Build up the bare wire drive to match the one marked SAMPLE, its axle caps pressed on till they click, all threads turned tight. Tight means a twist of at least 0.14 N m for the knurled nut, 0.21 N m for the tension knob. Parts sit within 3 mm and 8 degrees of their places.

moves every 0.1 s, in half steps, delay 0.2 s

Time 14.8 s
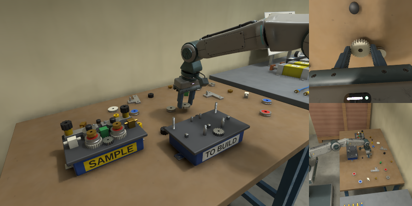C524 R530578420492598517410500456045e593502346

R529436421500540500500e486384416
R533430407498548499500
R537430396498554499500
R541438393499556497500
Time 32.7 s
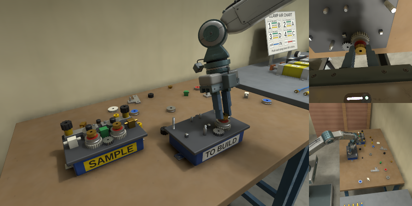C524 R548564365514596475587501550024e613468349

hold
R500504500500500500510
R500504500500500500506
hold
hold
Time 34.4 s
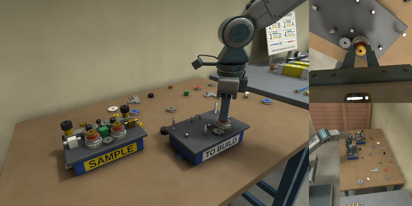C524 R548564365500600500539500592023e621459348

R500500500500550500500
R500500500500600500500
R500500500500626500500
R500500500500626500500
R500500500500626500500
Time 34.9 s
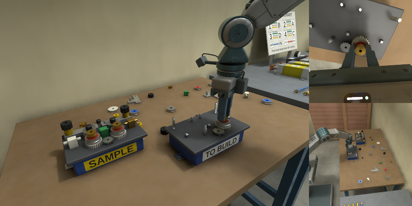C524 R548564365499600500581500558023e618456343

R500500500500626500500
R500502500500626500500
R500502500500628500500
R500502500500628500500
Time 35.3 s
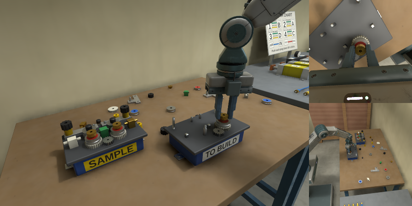C524 R548564365499600500596501473023e614454336

R500502500500626500500
R500502500500626500500
R500502500500626500500
R500502500500628500500
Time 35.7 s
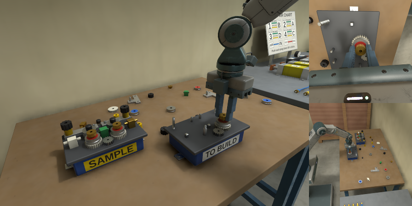C524 R548564365500600501540501408023e609453329

R500502500500628500500e473502460
R500502500500626500500
R500502500500626500500
R500502500500626500500
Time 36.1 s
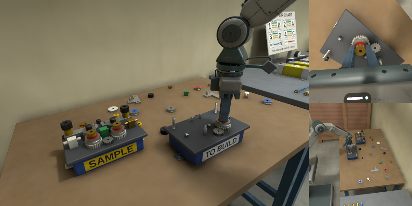C524 R548564365500600501453501412023e604453322

R502502501500626500500
R502502501500628500500
R502502501500628500500
R502502501500626500500e472514462
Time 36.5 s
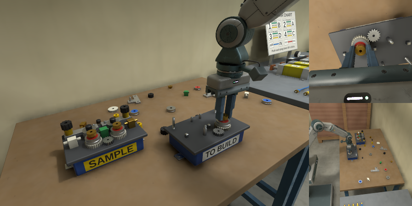C524 R548564365500600501402500481023e599454315

R502502501500626500500
R500502500500628500500
R502502501500628500500
R502502501500626500500
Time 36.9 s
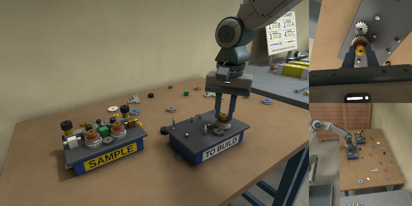C524 R548564365500600500424500565023e594457308

R502502501500626500500
R502502501501626498500
R502502501501628498500
R502502501500628500500e472532464
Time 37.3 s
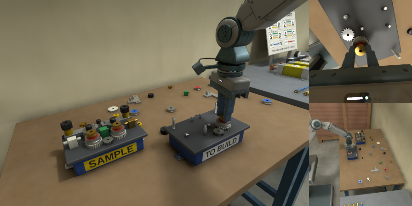C524 R548564365500600501502499600023e589461301

R502502501500618500500
R502502501501576498500
R502502501501532498510
R502502501500506500506
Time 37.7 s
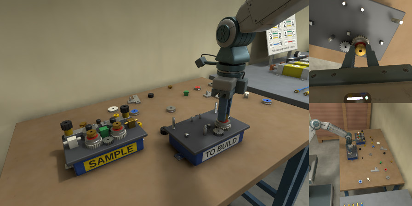C524 R548564365500600501571500570023e585466295

R500502500
hold
R500500500500490500500
R500500500500450500500
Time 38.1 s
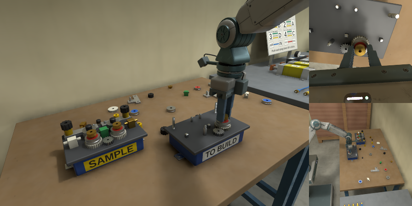C524 R548565365500600501573500568029e585466295

R502500501500404500500
R502500501500380500500
R500500500500374500500
R500498500500372500500
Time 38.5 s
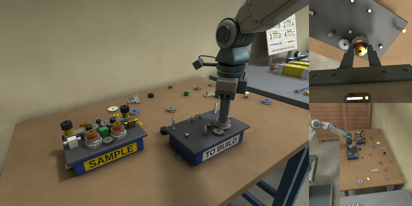C524 R548565365500600501527500596029e588462299

R500498500500372500500
R500500500500374500500
R500500500500374500500
R500500500500374500500e522484531
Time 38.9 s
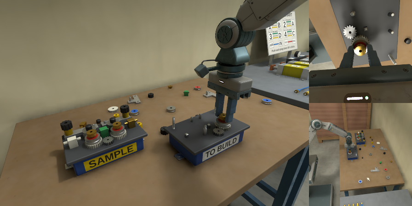C524 R548565365500600501441499581029e593458306

R502498501500374500500
R500500500498374499500
R500500500498372499500
R502500501500372500500
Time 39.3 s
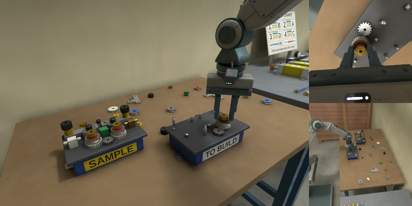C524 R548565365500600501400500506029e598455313

R500500500499374502500
R500498500499374502500
R500500500500374500500
R500500500500374500500e518498529
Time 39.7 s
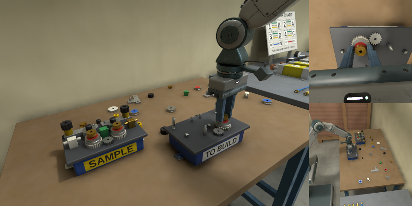C524 R548565365499600500433500425029e603453321

R500500500500374500500
R500500500500372500500
R502500501500372500500
R500500500500374500500
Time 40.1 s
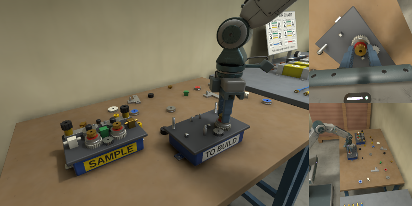C524 R548565365499600500516501401029e607453327

R500500500500374500500
R500500500500374500500
R500500500500374500500
R500500500500374500500
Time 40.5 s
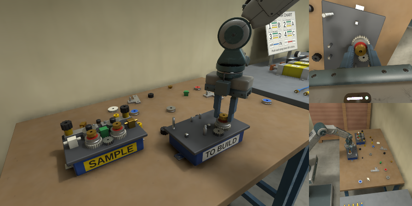C524 R548565365500600500587500451029e612454335

R500500500500374500500
R502500501499374502500
R500500500499374502500
R500500500500372500500e520516530
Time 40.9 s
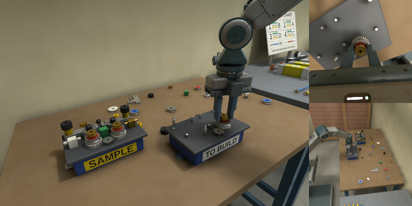C524 R548565365500600500593500537029e617456342

R500500500500380500500
R500498500500422500500
R502500501500470500470
hold
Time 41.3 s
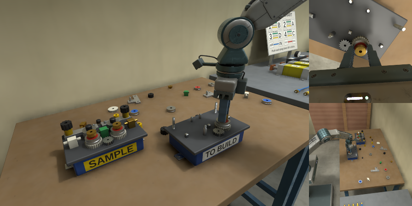C524 R548565365500600500541500591029e621459348

hold
hold
R500500500500500500500
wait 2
R500500500500550500500
R500502500500600500500
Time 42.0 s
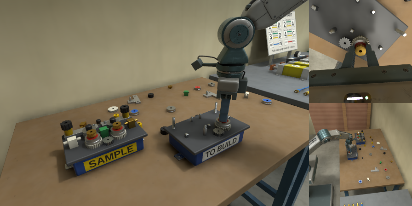C524 R548565365500600500539500592024e621459348

R500502500500626500500
R500502500500626500500
R500502500500626500500
R500502500500626500500
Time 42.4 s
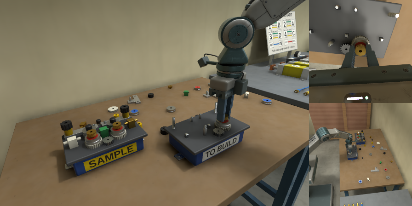C524 R548565365499600500587500549024e617456342

R500502500500626500500
R500502500500628500500
R500502500500628500500
R500502500500626500500
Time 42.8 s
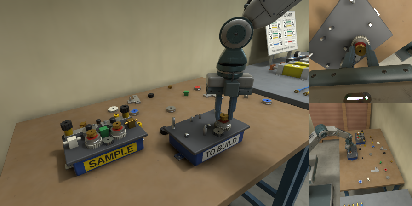C524 R548565365499600500588501452024e613454335

R500502500498626499500
R502502501498626499500e471498460
R500502500500628500500
R500502500501628498500
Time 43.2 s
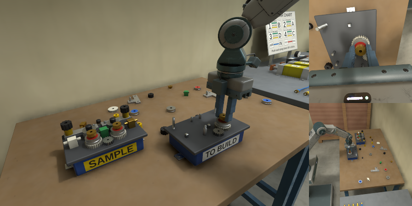C524 R548565365499600500529500404024e608453328

R500502500499626497500
R500502500500626500500
R500502500500626500500
R502502501500626500500
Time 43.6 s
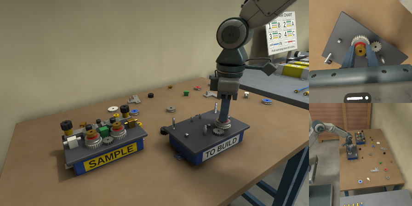C524 R548565365500600500444500417024e602453320

R502502501500626500500
R502502501500628500500
R502502501500628500500
R502502501500628500500
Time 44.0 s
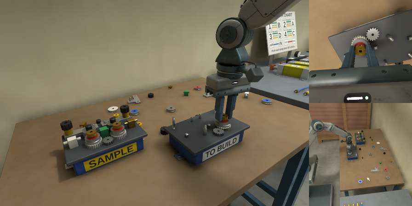C524 R548565365499600501400499492024e598455313

R502502501501626498500
R502502501500626500500
R502502501500626500500e471524462
R502502501500628500500
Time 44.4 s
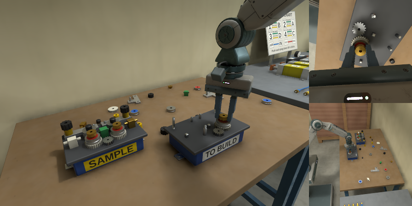C524 R548565365500600501431499573024e593457306

R502502501499628497500
R502502501499626497500
R502502501501626498500
R502502501500618500500
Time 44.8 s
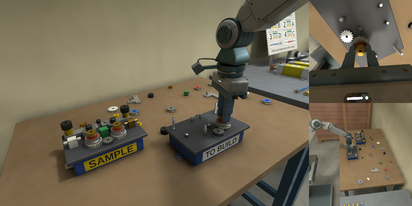C524 R548565365500600500514500599024e588463299

R502502501500578500500
R502502501501532498510
R502502501501506498506
hold
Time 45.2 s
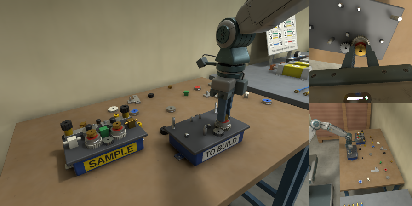C524 R548565365500600500573500569024e585466296

hold
R500498500500490500500
R500498500500450500500
R500500500499404502500
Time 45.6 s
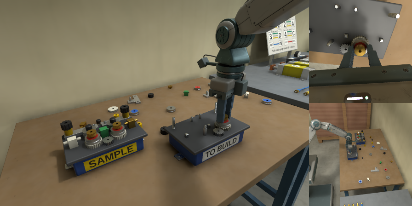C524 R548565365500600501573499568030e585466296

R500500500499378502500e519476527
R500500500500374500500
R500500500500374500500
R500500500500372500500
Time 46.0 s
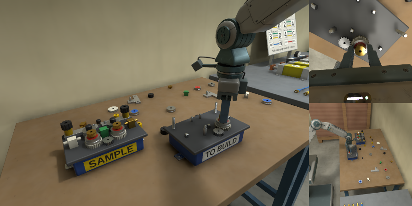C524 R548565365500600501516500599030e588462300

R502498501500372500500
R500498500500374500500
R500500500499374502500
R500500500499374502500
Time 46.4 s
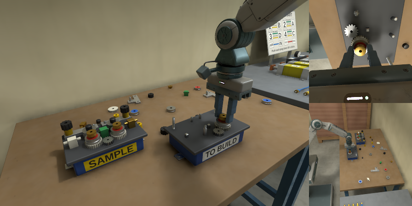C524 R548565365500600501433499574030e594457307

R502500501500372500500
R500498500500372500500
R500500500500374500500
R500500500500374500500e520496530
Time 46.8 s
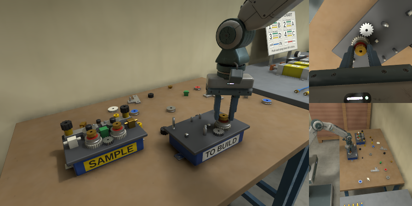C524 R548565365500600501400500494030e599454315

R500500500500374500500
R500500500500374500500
R502500501500374500500
R500500500500374500500
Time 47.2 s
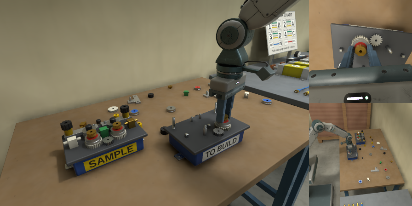C524 R548565365499600501442500419030e604453322

R500500500500372500500
R500500500500372500500
R500500500500374500500
R500500500500374500500
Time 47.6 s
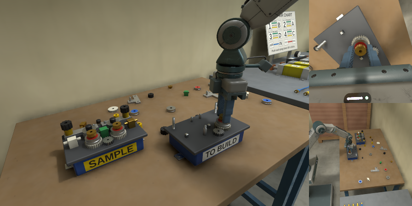C524 R548565365500600500528501404030e609453329

R500500500500374500500
R500500500500374500500
R500500500499374502500e520508530
R500500500499374502500
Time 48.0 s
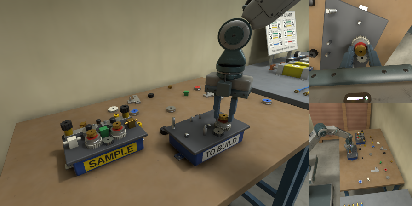C524 R548565365500600500592500461030e613455337

R501500498500374500500
R500500500500372500500
R500500500500372500500
R502500501500382500500
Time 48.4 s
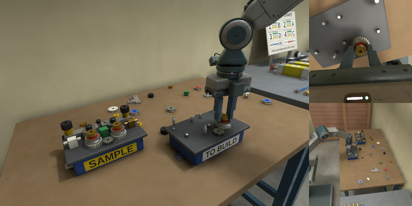C524 R548565365500600500588500547030e618457343

R500498500499424502500
R500500500499468502470
hold
hold
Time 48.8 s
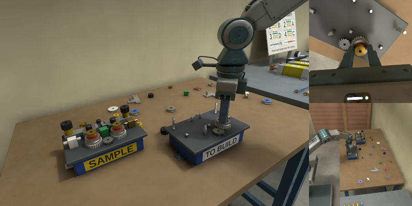C524 R548565365499600500539500592030e621460348

R500500500500502500500
hold
hold
R500500500500550500500
